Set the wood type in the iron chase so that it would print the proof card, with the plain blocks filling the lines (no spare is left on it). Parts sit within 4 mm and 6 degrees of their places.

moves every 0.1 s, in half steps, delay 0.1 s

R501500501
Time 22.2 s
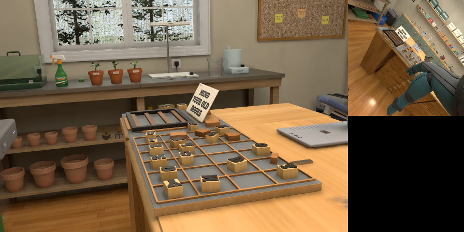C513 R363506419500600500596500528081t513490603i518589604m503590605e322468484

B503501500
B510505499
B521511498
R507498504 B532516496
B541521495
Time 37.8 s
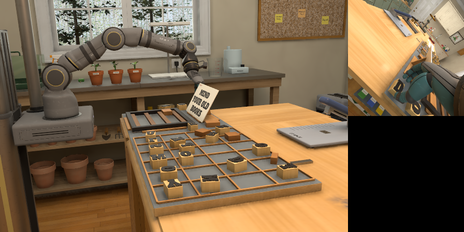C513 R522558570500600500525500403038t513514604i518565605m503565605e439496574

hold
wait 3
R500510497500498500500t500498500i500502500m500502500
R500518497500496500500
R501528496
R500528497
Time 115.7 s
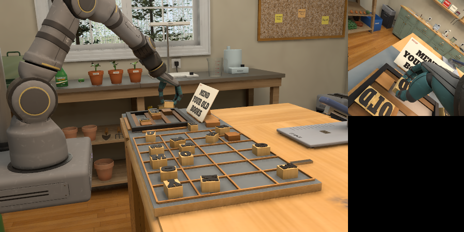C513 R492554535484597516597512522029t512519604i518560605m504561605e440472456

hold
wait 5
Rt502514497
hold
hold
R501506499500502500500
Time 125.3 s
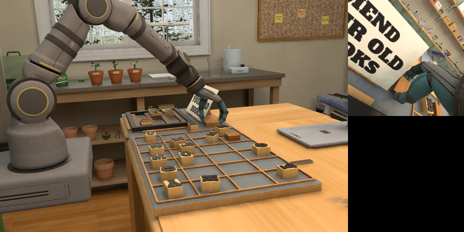C513 R527564501500600500600501507040t513513605i518565606m503565606e448477455

R500490497500494500500t501511499i500493499
R498488496500486500500t500510499m500496499
R495488490500468500500
R494490486500450500500
R492494482500432500500t501512498
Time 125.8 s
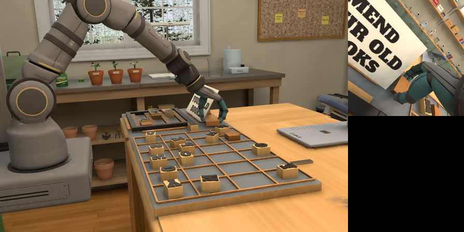C513 R527562501499600499599501514041t513512605i518565606m503565605e448476453

R491498478500422500500e531506403
R491502478501418501500
R492502479503420500500t501513498
R492502482503430500500i500492499m500495499
R494504486503444500500t501514498
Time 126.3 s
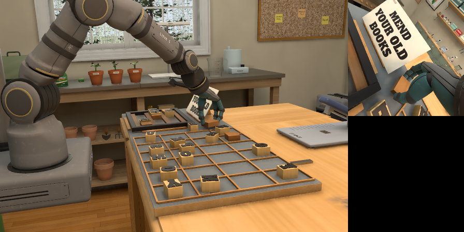C513 R525563497499600499575501566040t513512604i518565606m503565605e456480430

R498504490501462499500
R500506494
R500504497500492500500t501513498
hold
hold
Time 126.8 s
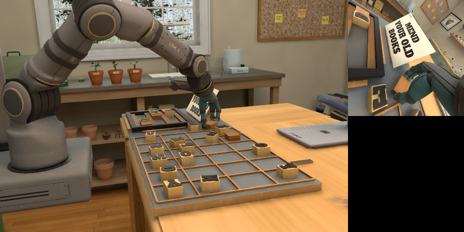C513 R524564495500600499559500581040t513512604i518565606m503565605e460484423

R500500500
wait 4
R500500500
hold
hold
Rt500506499i500496499m500498499
Rt499500500i500499500m500499500
Rt500499500i500501500m500501500
Rt500499500i500502500m500502500
Rt500498500i500503500m500503500
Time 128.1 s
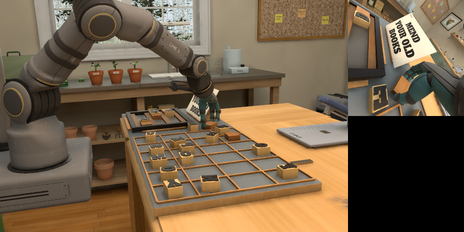C513 R524564495500600499559501581043t513510604i518566606m503566606e460485423

Rt500498500i500503500m500503500
Rt500497500i500503500m500504500
Rt500498500i500503500
Rt500499500
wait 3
R500492500
R500480500
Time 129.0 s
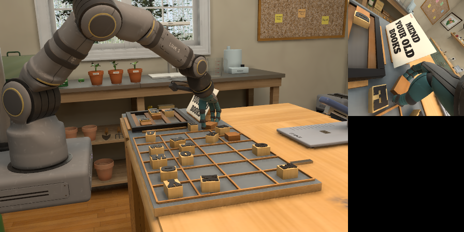C513 R524564495500600499559501581051t513508604i518571605m503571605e460484423

R500464500
R499448499
R497442494500504500500
R495446490500512500500
R491462483500520500500
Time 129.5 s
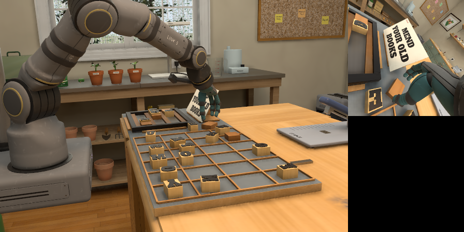C513 R524557495500600499560501580051t513508604i518571605m503571605e457482423

R487478476501528501500
R483492468500534500500
R479498464500538500500
R478500457500538500500
R475500454500536500500
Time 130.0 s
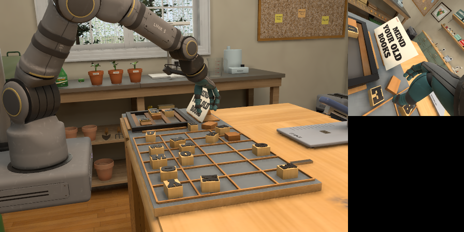C513 R521552490500600499576500565051t513508604i518571605m503571605e445472427

R473500447500536500500
R473498444500534500500
R473498439500532500500
R473500433500530500500
R474500429500528500500
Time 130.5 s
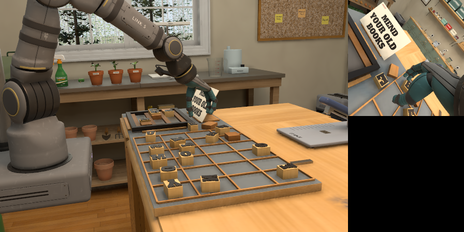C513 R515552479500600500590500545051t513508604i518571605m503571605e431466432

R475498424499528501500
R478500419500526503500
R479502409499524501500
R481502397500524500500
R485498384500522500500
